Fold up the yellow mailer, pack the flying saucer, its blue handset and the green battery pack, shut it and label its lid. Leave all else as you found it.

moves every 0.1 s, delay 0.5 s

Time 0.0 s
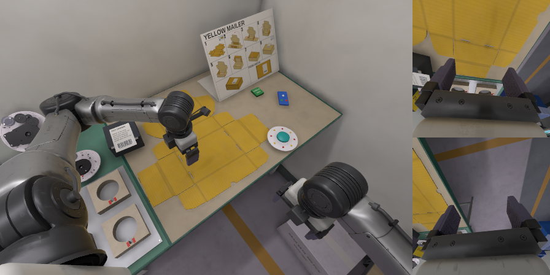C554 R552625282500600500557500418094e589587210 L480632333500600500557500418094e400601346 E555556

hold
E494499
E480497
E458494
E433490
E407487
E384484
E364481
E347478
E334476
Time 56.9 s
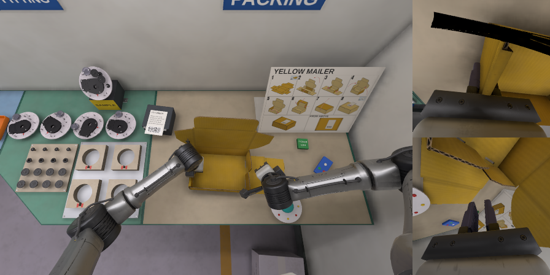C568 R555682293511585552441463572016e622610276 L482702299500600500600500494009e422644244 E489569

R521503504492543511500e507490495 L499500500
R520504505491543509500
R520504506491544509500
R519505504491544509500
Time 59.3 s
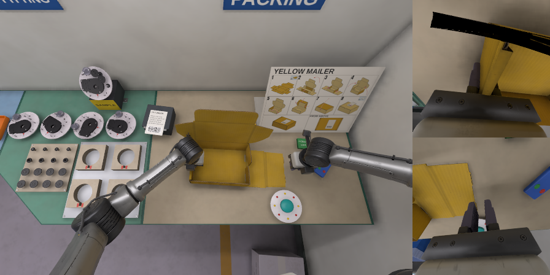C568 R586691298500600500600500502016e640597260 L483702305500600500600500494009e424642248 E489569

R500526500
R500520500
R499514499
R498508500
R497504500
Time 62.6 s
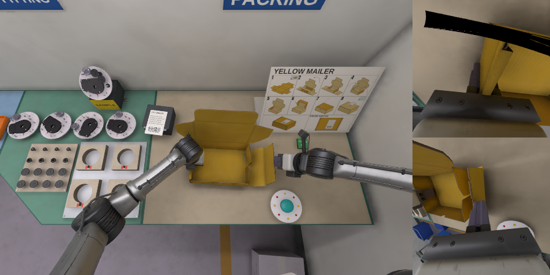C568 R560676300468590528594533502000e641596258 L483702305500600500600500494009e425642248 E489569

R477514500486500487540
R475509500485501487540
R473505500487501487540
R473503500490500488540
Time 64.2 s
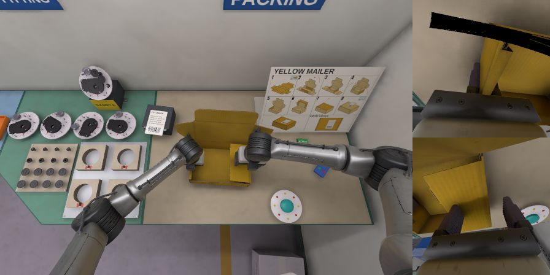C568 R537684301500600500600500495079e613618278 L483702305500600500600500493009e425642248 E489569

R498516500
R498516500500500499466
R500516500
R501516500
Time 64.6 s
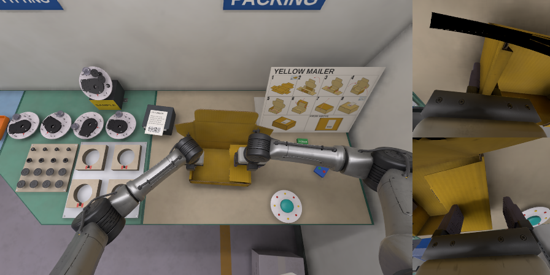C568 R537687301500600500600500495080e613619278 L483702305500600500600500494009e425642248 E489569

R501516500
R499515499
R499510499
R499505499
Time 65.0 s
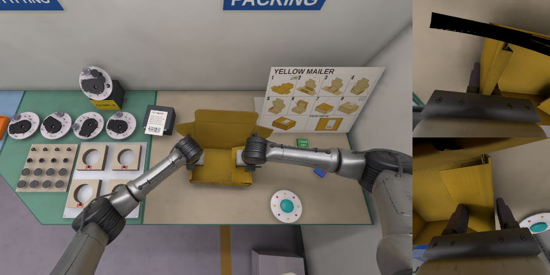C568 R537694301500600500600500495052e610621278 L483702305500600500600500494009e425642248 E489569

R499502499500500501497
hold
hold
R501500499500499500490
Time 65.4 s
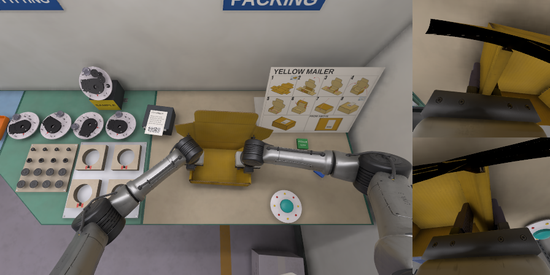C568 R537700301501600500600499495037e609624277 L483702305500600500600500494009e425642248 E489569

R504500499500499500490
R503499499500500500472
R504499500
R505499500
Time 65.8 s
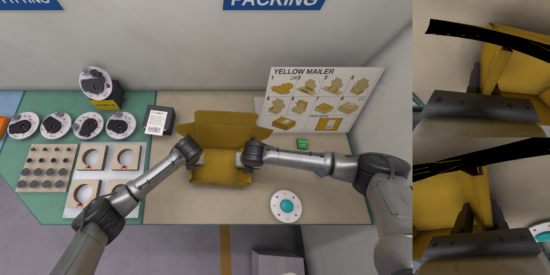C568 R537701301500600500600500494035e609624276 L483702305500600500600500494009e425642248 E489569

R505499500500499499500
R504499500
R503499500
hold
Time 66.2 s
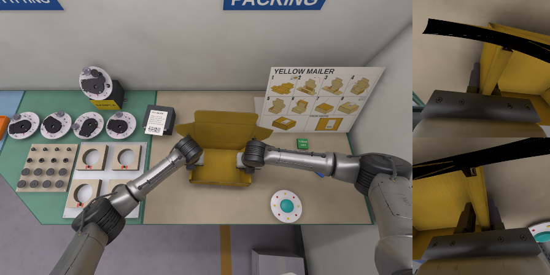C568 R538701300500600500600500494026e610624276 L483702305500600500600500494009e425642248 E489569

R502500500 L498500501500500501500
hold
hold
L499500500
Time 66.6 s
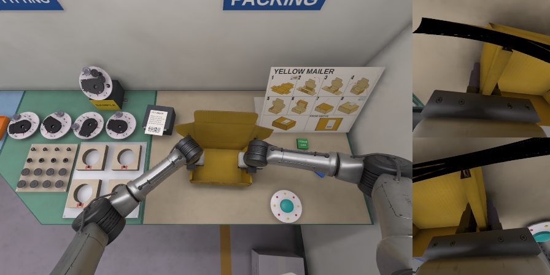C568 R539700300498600500600502494022e611623275 L483702305501600500600499494009e425642248 E489569

hold
hold
hold
hold
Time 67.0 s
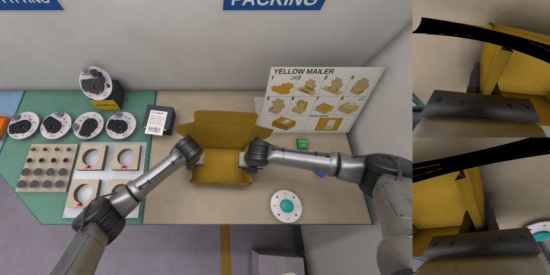C568 R540700300499600500600501494014e612623275 L483702305501600500600499494009e425642248 E489569

R499502500500499500506
R499504500
R499507500
R499510499
R499512499500499501506
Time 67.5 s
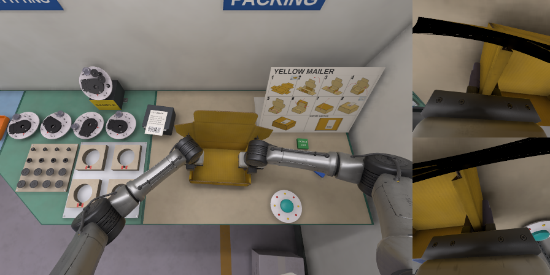C568 R540700300500600500600500494009e611623275 L483702305500600500600500494009e425642248 E489569

R499512499
hold
R499509499500499500500
hold
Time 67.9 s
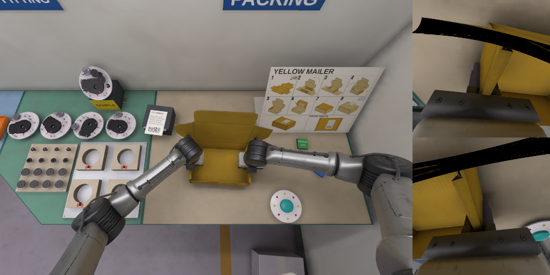C568 R540701301501600500600499494009e611623275 L483702305500600500600500494009e424642248 E489569

hold
hold
hold
hold
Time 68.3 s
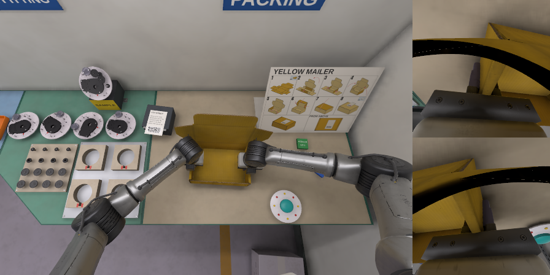C568 R540703301500600500600500494009e610624275 L483702305500600500600500494009e424642248 E489569

hold
R499508499500499501540 L501500500500500500540
R499508499500499501540 L501500500500500500540
R499508499500499500540 L501500500500500499540
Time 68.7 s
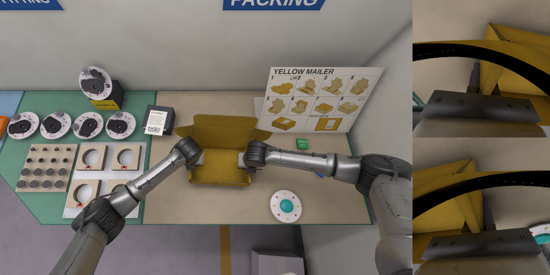C568 R540703301501600500600499494009e610624275 L483702305500600500600500494009e424642248 E489569

R499508499500499500540 L501500500500500499540
R499508499500499501540 L500502499499500500540
R500508498499499500540 L498501499500500501534
R500508498499499500540
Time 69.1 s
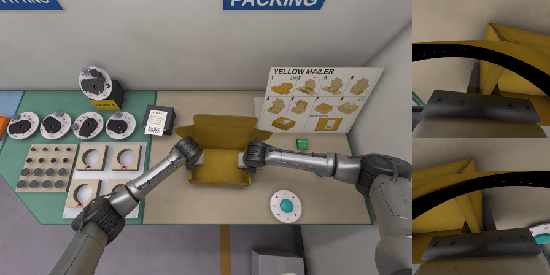C568 R540703301500600500600500494009e610624275 L483702305500600500600500494009e424642248 E489569

R500508499500499500536 L499501499500500500500
hold
R500508498499500499500
hold
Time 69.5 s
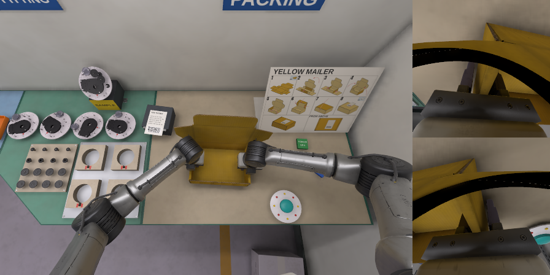C568 R540703301500600501600500494032e610624275 L483702305500600500600500494038e425642248 E489569

hold
L498500499
R500496499 L498488499
R500480499 L499471499
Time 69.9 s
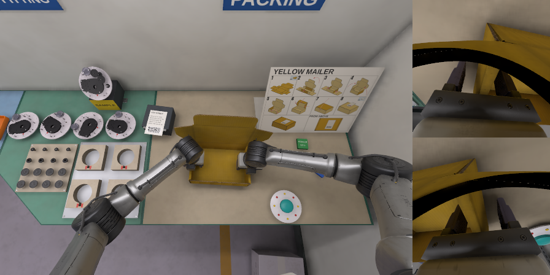C568 R540702301499600501600501495064e610624275 L483702305500600500600500494058e425642248 E489569

R500463500e510484507 L499455499500500497500
R502453500e513479508 L498449497499500492500
R510461487e520480499 L492455492498499482500
R520476470 L484466489498499471500
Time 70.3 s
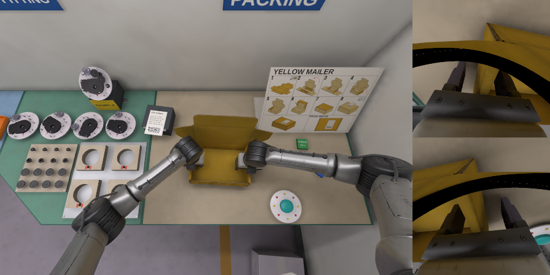C568 R540703301499600500600501495073e610624275 L483702305500600500600500494058e424642248 E489569

R529488457 L470473497498499468500
R534493453 L457476513498500471500
R538499457 L451476525499500473500
R541505459 L451477528499500474500
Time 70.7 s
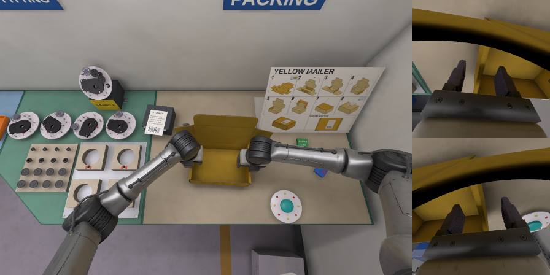C568 R540688300500600500600500495073e614618277 L483685304506600500600494494058e419640249 E489569

R542509460 L468488537499500477500
R543511462 L488500551499499480500
R538515470 L502504541499499487500
R529520476 L504502518500500495500
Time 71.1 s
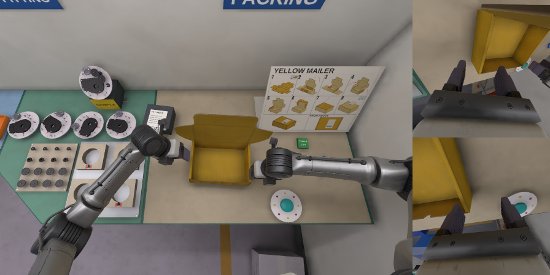C568 R551681285500600500600500495073e628611269 L471671304546589497589454495058e403639239 E489569

R514517484 L500502501
hold
hold
R500500501
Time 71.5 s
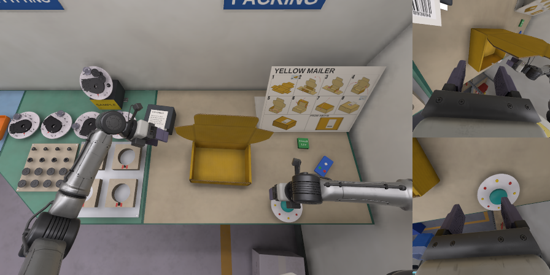C568 R569684267500600500600500495073e641600255 L456666320574567496567426497058e401635243 E489569

R500501499
hold
R500502501
R501509502
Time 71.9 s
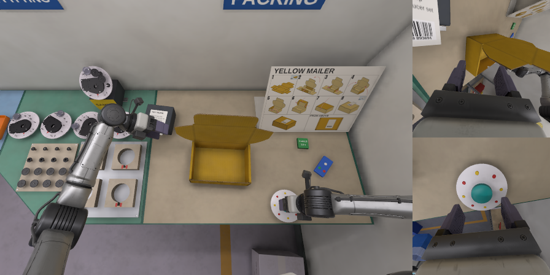C568 R577690260500600500600500495073e643597251 L457666325577564496564423497058e404635247 E489569

R501516502
R500520501e494511504
R500521500e493512505
R500520501
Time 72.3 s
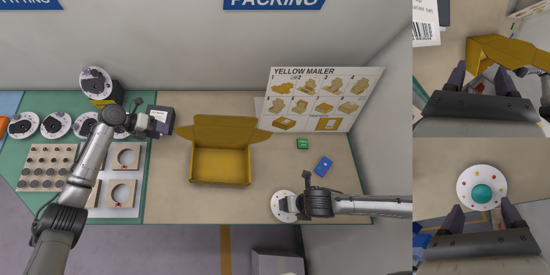C568 R577690260500600500600500495073e643598251 L457666325577564496564423497058e404635247 E489569

R500516500
R500508500
hold
hold
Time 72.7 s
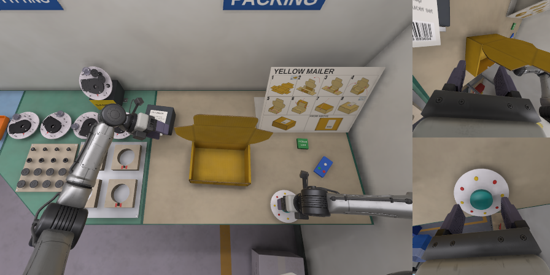C568 R577696261500600500600500495073e642601252 L457666325577564496564423497058e404635247 E489569

hold
R500500500500500500473
hold
hold
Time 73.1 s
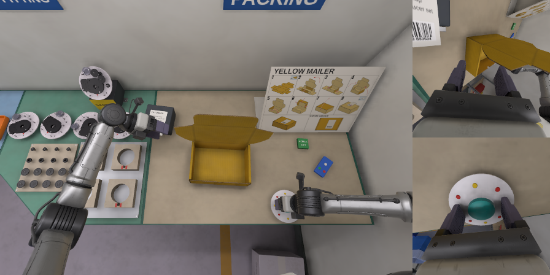C568 R577702261500600500600500495073e640605252 L457666325577564496564423497058e404634247 E489569

hold
hold
hold
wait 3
R500500500500500500493
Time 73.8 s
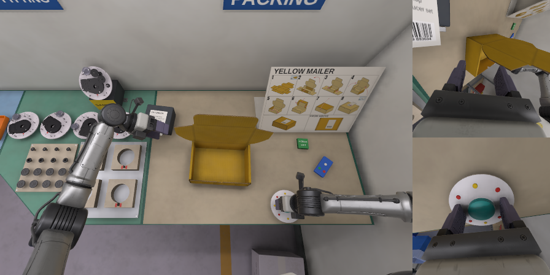C568 R577702261500600500600500495060e640605252 L457666325577564496564423497058e404635247 E489569

R500500500500500500504
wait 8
R500486500
R498471501
R491458508
R482453516
R471460525
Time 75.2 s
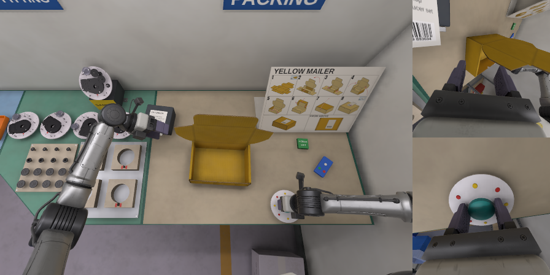C568 R577702261500600500600500495051e640605252 L457666325577564496564423497058e404635247 E489569

R463471531
R457481536500499500500
R455487538e468525534
R452493536e462526536
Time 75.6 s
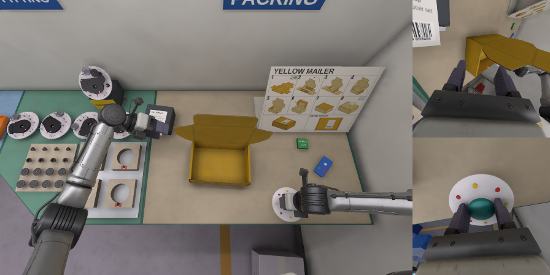C568 R574689263500600500600500495050e642599252 L457666325577564496564423497058e404634247 E489569

R449498534
R448502532
R448503532
R448505533
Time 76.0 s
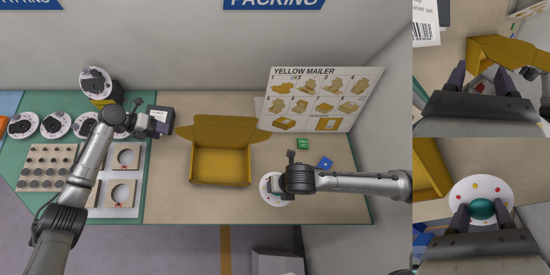C568 R558677277500600500600500495050e636604261 L457666325577564496564423497058e404635247 E489569

R453507531
R471505518
hold
hold
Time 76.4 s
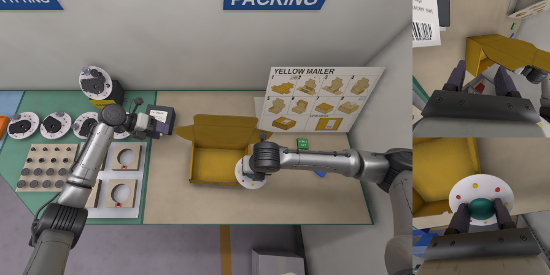C568 R534677294500600499600500495050e613618279 L457666325577564496564423497058e404635247 E489569

R502500499
R499502500
R499513500e498502499
R501525500e497505497
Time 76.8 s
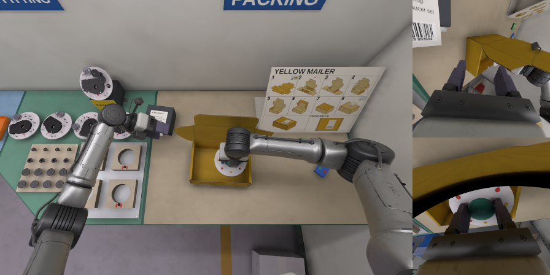C568 R520679302500600500600500495050e599622285 L457666325577564496564423497058e404635247 E489569

R501531499
R500532500
R500531500
R500528501
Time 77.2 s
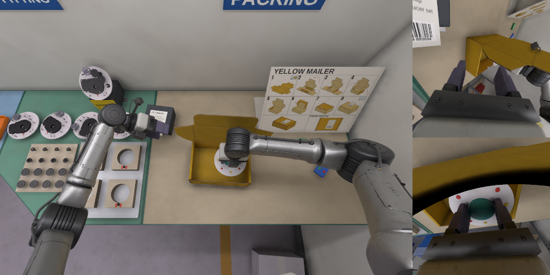C568 R520680302500600500600500495050e599622285 L457666325577564496564423497058e404635247 E489569

R501521502
R500514503
R500507502
R500502501
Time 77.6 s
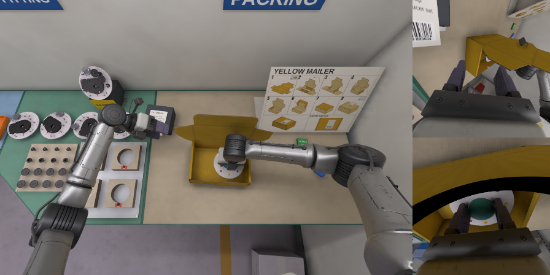C568 R520693302500600500600500495050e597626283 L457666325577564496564423497058e404635247 E489569

hold
hold
R500500500500500500516
hold
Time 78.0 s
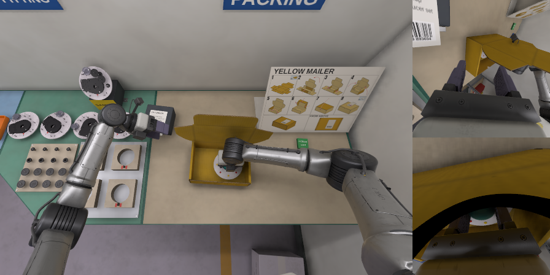C568 R520702303500600500600500495050e595629281 L457666325577564496564423497058e404635247 E489569

hold
hold
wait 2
R500491500
R500475500
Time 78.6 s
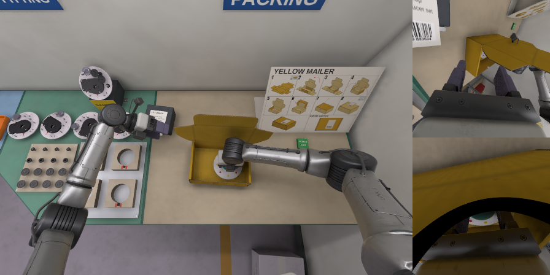C568 R520702303500600500600500495059e595630281 L457666325577564496564423497058e404635247 E489569

R503462501500501500500e512485508
R509455500500502500500e518481508
R525462498500506500500e529480500
R545480495500511500500
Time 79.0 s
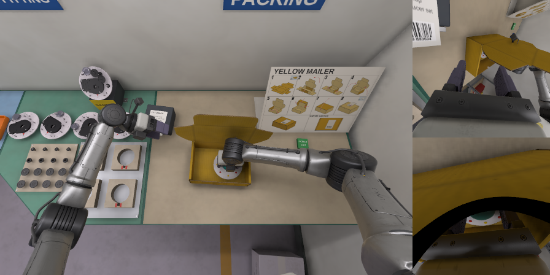C568 R520702303500600500600500495066e595630281 L457666325577564496564423497058e404635247 E489569

R559493495500514500500
R562497494499515500500
R561498496499515500500
R561501497500514500500
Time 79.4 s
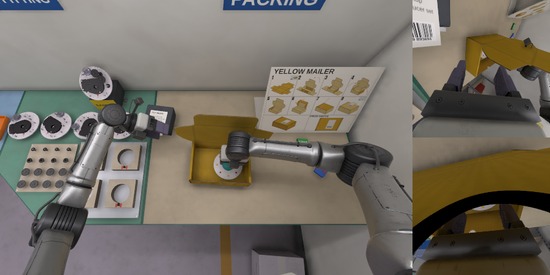C568 R523685303500600500600500493066e600624283 L457666325577564496564423497058e404635247 E489569

R562505497500512499500e537468475
R562507498500512499500
R561508499500512500500
R561509499500512500500
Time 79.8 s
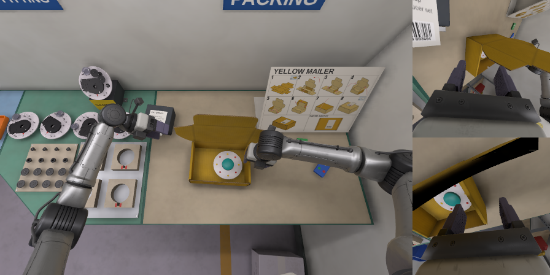C568 R548681301500600500596500472066e619615275 L457666325577564496564423497058e404635247 E489569

R561509499500511500500
R561508499500511500500
R561508499500512500500
R559509499500511500500
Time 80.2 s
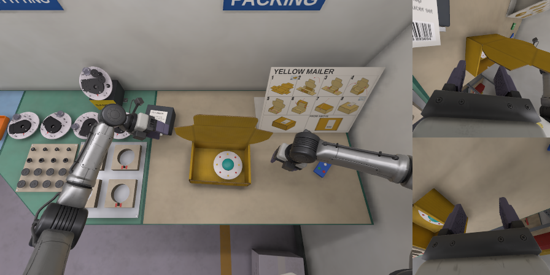C568 R578684300500600500588500453066e639599261 L457667325577564496564423497058e404635247 E489569

R551512499500508500500
R541516499
R527515499
R512508499
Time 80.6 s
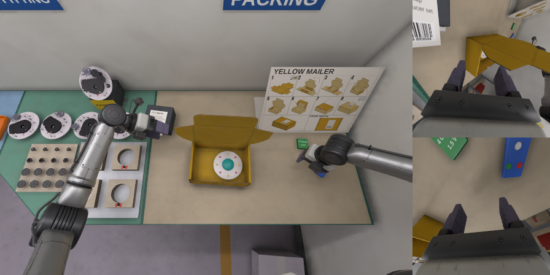C568 R605687299500600500578500438066e646588253 L457667325577564496564423497058e404635247 E489569

hold
hold
hold
hold
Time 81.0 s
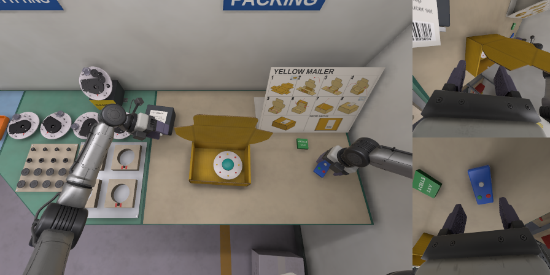C568 R622693299500600500574500432066e647585251 L457667325577564496564423497058e404635247 E489569

R498507503500499500500
R497514504500498500500
R497519503
R499521501
R500521500
R500518500e494512506
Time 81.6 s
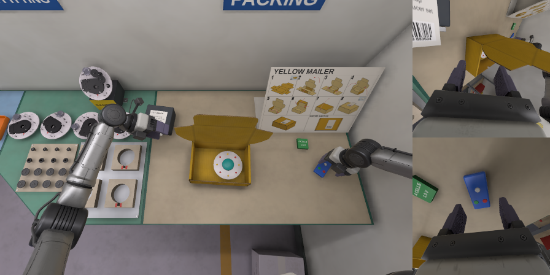C568 R623694298500600500574500432066e647586250 L457667325577564496564423497058e404635247 E489569

R500510500
hold
R500500500
hold
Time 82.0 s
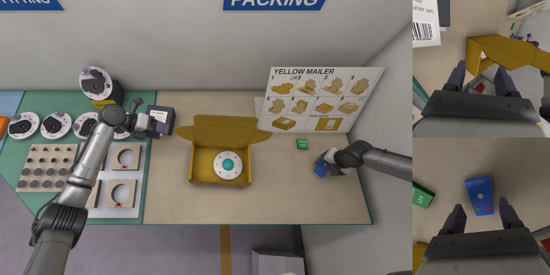C568 R623701300500600500575500434066e645593252 L457667325577564496564423497058e404635247 E489569

R500500500500500500473
hold
hold
hold
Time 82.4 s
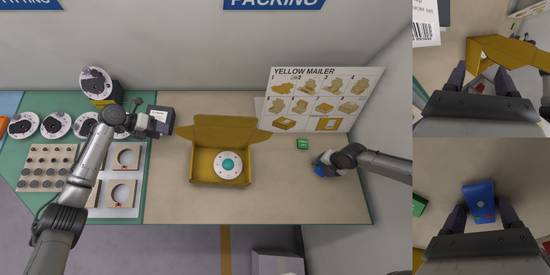C568 R623706300500600500575500434066e643596254 L457666325577564496564423497058e404635247 E489569

hold
hold
hold
hold
R500500500500500500493
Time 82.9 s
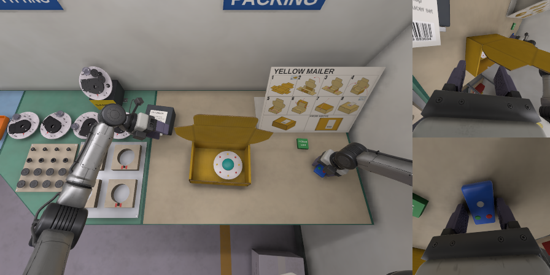C568 R623706300500600500575500434053e643596254 L457666325577564496564423497058e404635247 E489569

R500500500500500500504
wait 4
R500486500
R497472500500499500500
R482463500500496500500
R464462499500492501500
R453465499500490502500
R449470500501489502500
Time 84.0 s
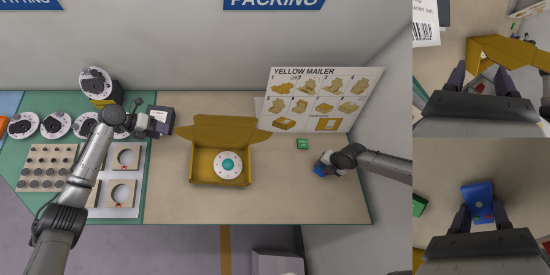C568 R622706299500600500575500434044e643596254 L457666325577564496564423497058e404635247 E489569

R445480499501489501500
R440490499500488502500
R438494499500488502500
R439495499501488502500
